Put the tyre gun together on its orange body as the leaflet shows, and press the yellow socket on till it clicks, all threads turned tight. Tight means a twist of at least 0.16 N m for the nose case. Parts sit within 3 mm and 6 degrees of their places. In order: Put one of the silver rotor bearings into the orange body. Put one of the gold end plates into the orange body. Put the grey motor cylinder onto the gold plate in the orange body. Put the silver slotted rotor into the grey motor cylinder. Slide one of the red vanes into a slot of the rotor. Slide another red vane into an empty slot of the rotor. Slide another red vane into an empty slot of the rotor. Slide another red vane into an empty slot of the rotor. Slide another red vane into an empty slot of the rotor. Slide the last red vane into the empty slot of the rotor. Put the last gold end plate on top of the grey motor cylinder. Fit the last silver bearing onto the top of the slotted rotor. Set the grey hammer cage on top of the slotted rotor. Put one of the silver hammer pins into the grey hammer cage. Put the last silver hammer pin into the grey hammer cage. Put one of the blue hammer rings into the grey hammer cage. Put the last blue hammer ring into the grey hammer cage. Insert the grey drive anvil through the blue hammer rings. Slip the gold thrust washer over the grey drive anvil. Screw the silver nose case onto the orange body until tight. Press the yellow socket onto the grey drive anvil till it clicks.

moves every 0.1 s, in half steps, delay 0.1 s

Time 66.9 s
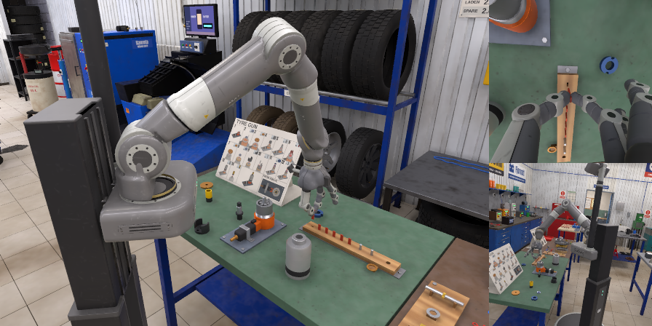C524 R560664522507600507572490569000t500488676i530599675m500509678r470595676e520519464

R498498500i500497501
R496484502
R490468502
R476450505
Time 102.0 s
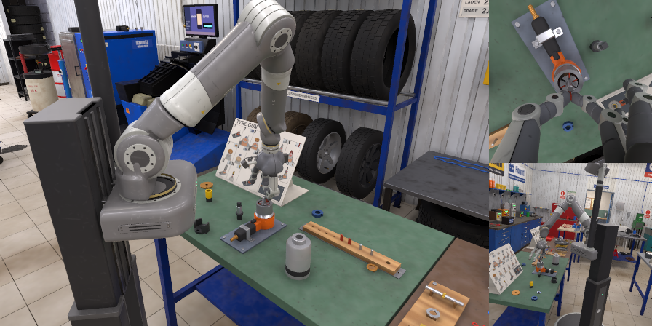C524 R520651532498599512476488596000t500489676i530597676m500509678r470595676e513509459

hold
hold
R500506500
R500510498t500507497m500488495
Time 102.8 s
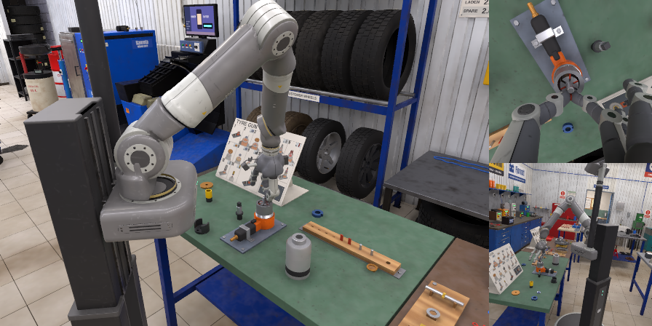C524 R520653532498599511475488596000t500488676i530597676m500511678r470595676e514510459

Rt500496500m500504500
Rt500495500i500513492m500504500r500514493
Ri500520487r500517491
Ri500520487r500517490
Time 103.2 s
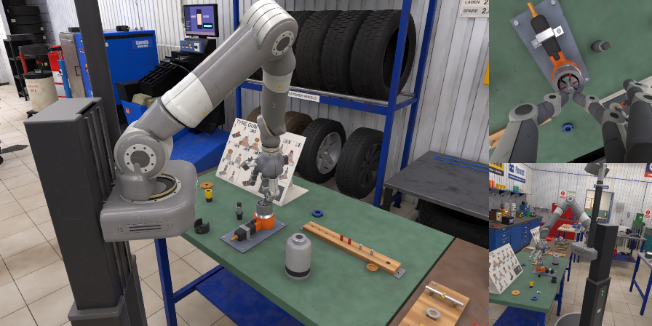C524 R520653532498599511475488596007t500484676i530600674m500515678r470598675e514510459

Ri500514490r500516489
Ri500508493r500513490
R500494498i500505496r500509493
R500488498
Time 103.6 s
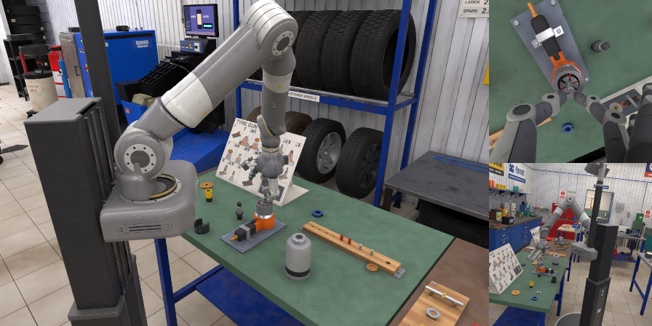C524 R520653532498599511475488596011t500482676i530621660m500516678r470621660e514510459

R500482500r500504496
R500478500r500503497
R500478500r500503497
R500484500r500504496
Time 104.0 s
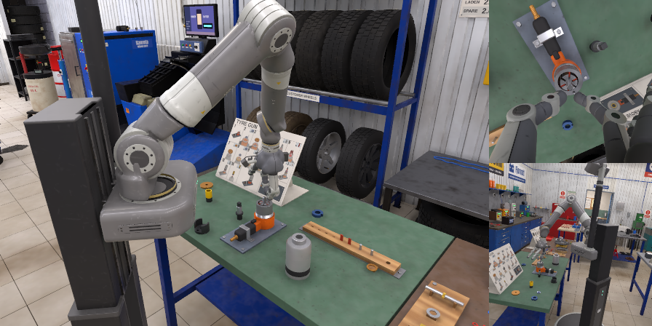C524 R520650532498599512475488596011t500481676i530624657m500516678r470622659e513508458

R500492500i500500499
R500496500
Ri500501499
Rr500503497
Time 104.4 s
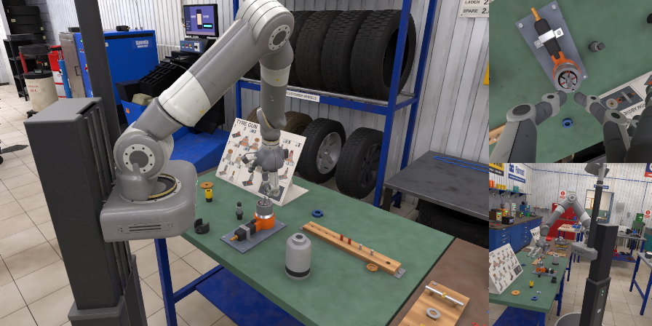C524 R520647532498599511475488596011t500481676i530623658m500516678r470622659e512507457

R502500498500502500500t500499500m500502500
R514494493500506500500
R529488485500512500500m500501500r500505496
R551492472498520500500
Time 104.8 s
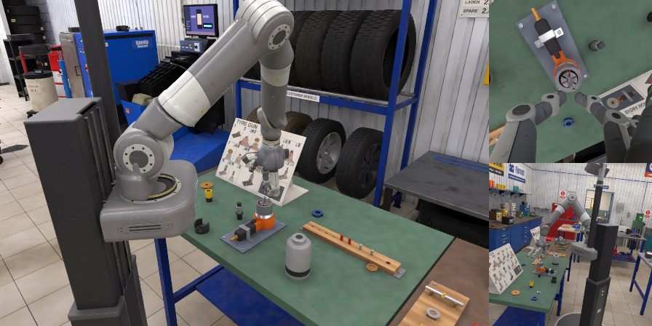C524 R522647531498599511477488597013t500481676i530625657m500517678r470621660e511507456

R572500463498530500500r500503497
R586510456500538500500
R594514450500544500500
R596518448500548500500e521522477
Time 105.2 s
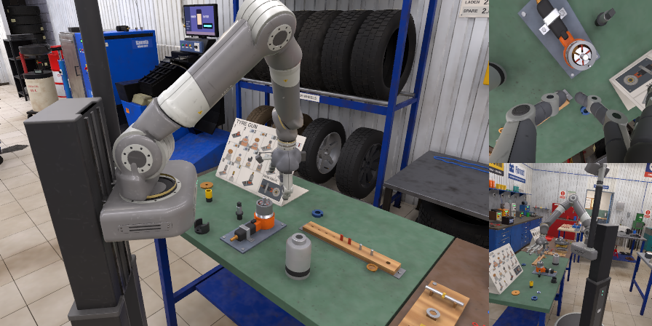C524 R537647524500599511499489599013t500481676i530625657m500518678r470625656e513507451

R594524450500550500500e523526481
R594528452498550500500e522528491
R592532454498548500500e524532495
R588540454500546498500e528538497
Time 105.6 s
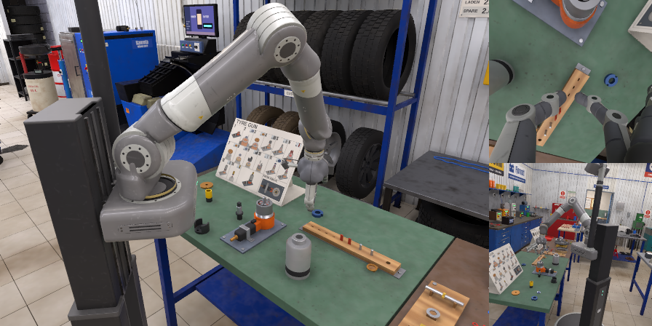C524 R558652512503599510536490593013t500481676i530625657m500518678r470625656e518513447

R584546454500544498500
R570550463500538498500
R551550474500528498500
R527542487498518498500
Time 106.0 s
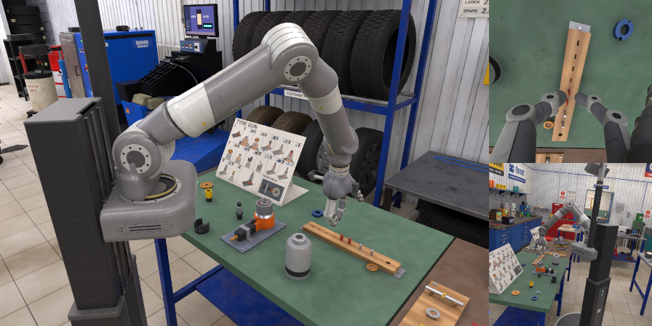C524 R577662502506600508565490575013t500481676i530625657m500518678r470625656e524523446

R510528494498510498500
R502514500500504498500
hold
hold
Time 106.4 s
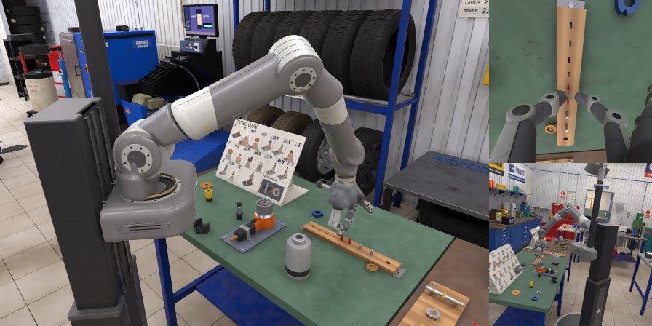C524 R581669501507600507572490569013t500481676i530625657m500518678r470625656e527528448

hold
R498502502
R496506502
R496512502
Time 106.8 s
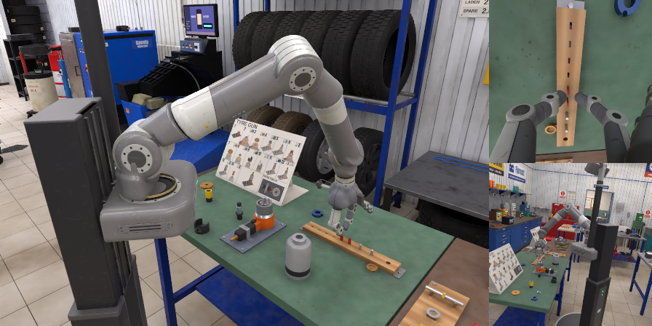C524 R580669501507600507572490569013t500481676i530625657m500518678r470625656e527528448

R498518500
R500520500
R500518500
R500514500
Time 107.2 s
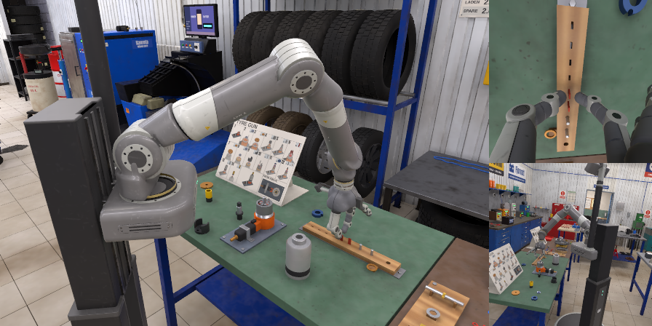C524 R580672501507600507572490569013t500481676i530625657m500518678r470625656e528530449

R500510500
R500506500
hold
hold
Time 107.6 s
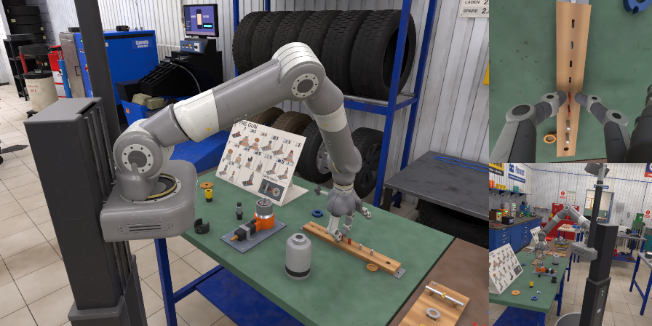C524 R580675501507600507572490569013t500481676i530625657m500518678r470625656e529532450

R500500500t500504500m500495500
Rt500505500
Rt500505500m500495500
Rt500505500m500494500
Rt500505500m500495500
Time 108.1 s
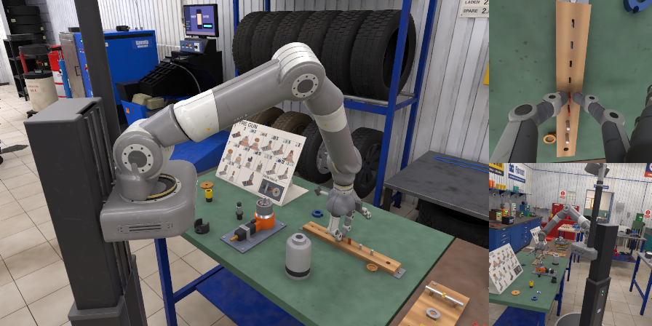C524 R580675501507600507572490569005t500485676i530625657m500513678r470625656e529532450

Rt500505500m500495500
Rt500502499i500499501m500495498r500499501
Rt500505497i500494505m500489495r500494505
Rt500509495i500493506m500484491r500493506
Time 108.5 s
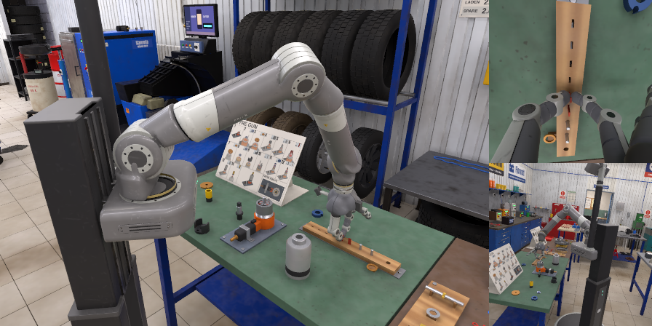C524 R580675501507600507572490569000t500488677i530625657m500510679r470625657e529532450

Rt500510495i500492506r500493506
Rt500511496i500492506m500484493r500492506
Rt500510496i500492506r500492506
Ri500492505r500492506
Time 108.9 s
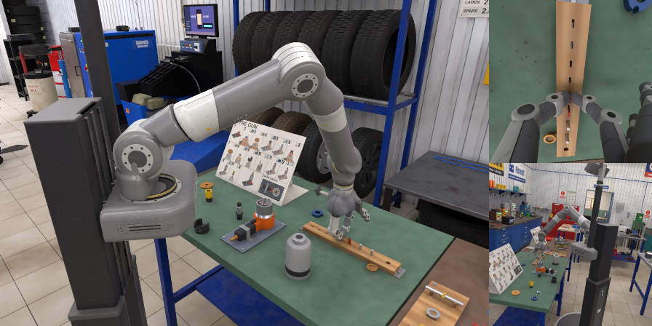C524 R580675501507600507572490569000t500488675i530616664m500509678r470617664e529532450

R500496500i500492505r500492505
R500494500i500492505r500492505
R500490500i500492505r500492504
R500486500i500492505r500493504
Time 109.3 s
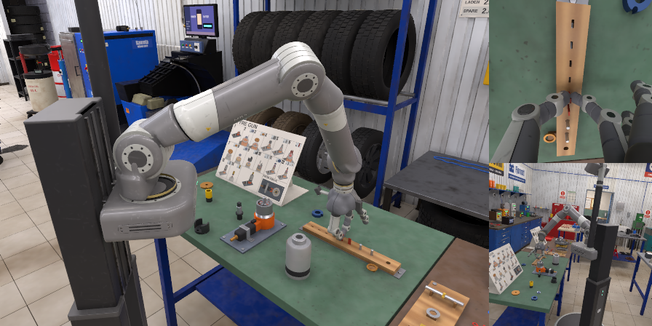C524 R580674501507600507572490569000t500488676i530606671m500509678r470606671e529531450

R500484500i500493503r500493503
R500480500i500496502r500494503
R500474500
R498470500i500498501r500497501
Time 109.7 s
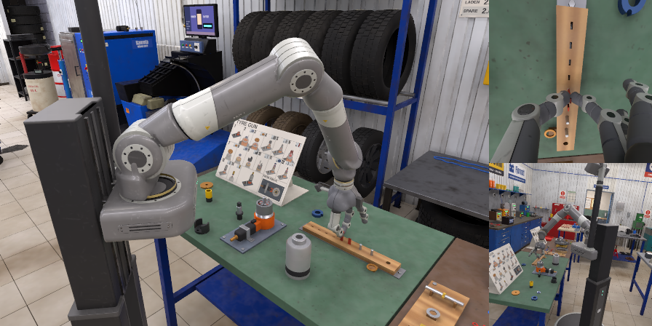C524 R580671501508599507572490569000t500488676i530597675m500509678r470598675e528529449

R500468500
R500472498
R500484498
R500496500
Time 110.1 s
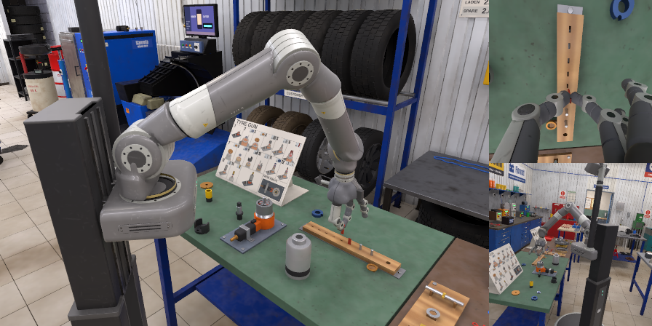C524 R580664501508599507572490569000t500488676i530595676m500509678r470594676e525525448

hold
hold
R492484504500506500500
R481468511500512500500e484474501
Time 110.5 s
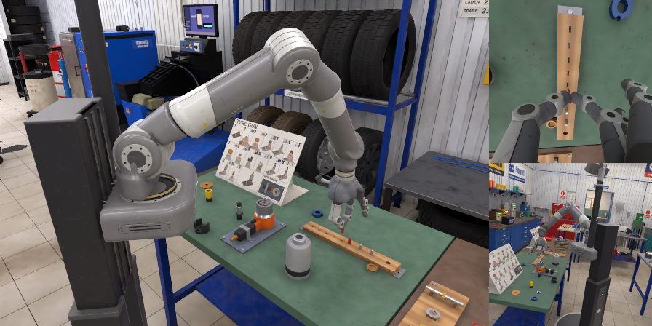C524 R580664501507600507572490569000t500488676i530595676m500509678r470594676e525524448

R461458522500520500500
R440456533500530500500
R422460545500538500500
R410466552500542500500
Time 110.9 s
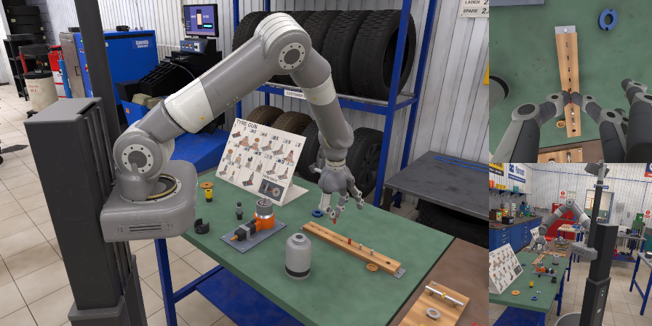C524 R572655506509599506582490556000t500488676i530595676m500509678r470594676e519515451

R405472554500546500500
R405476554500550500500
R405480554500550500500
R403484554500548500500
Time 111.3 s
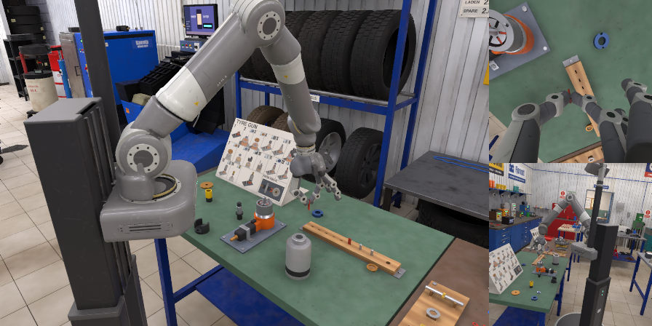C524 R551649517511599503597489523000t500488676i530595676m500509678r470594676e506503466

R403488554498548500500
R405492554498544500500e452486552
R416498548500536500500e464492542
R432504539500528502500e470498539
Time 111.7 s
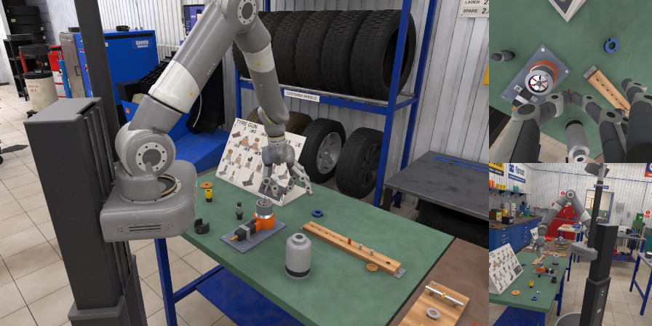C524 R529646530512599498598488487000t500488676i530595676m500509678r470595676e493498479

R453510526500518502500e481502531
R473512515500510500500e493506520
R490508506e500504508
hold
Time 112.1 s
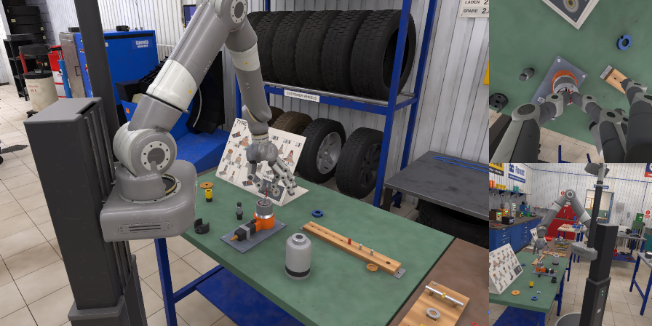C524 R518647536511599496595488472000t500488676i530595676m500509678r470595676e488498486

hold
hold
R498502498
R498504494
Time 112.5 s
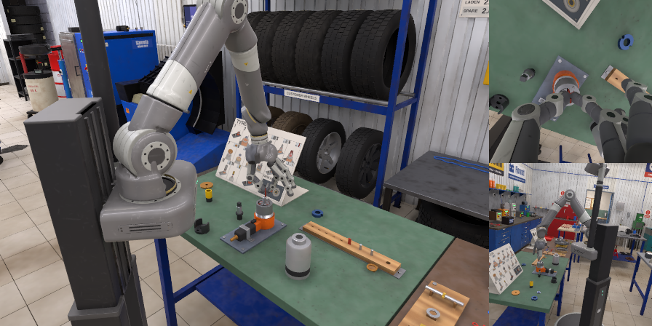C524 R518648536511599496595488472000t500488676i530595676m500509678r470595676e488498486

R498506494
R500508498
R500508500
R500508500
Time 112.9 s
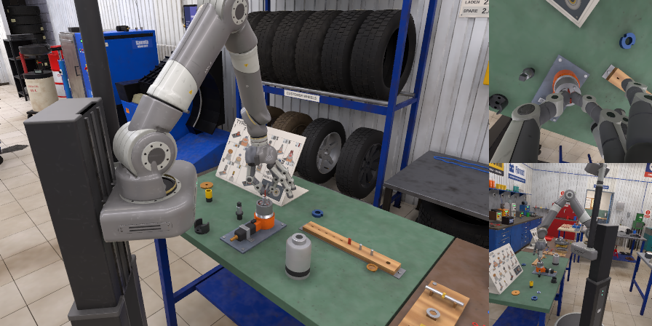C524 R518649535511599496595488472000t500488676i530595676m500509678r470595676e489499487

R500508498
R500508498
R500506500
R500504500
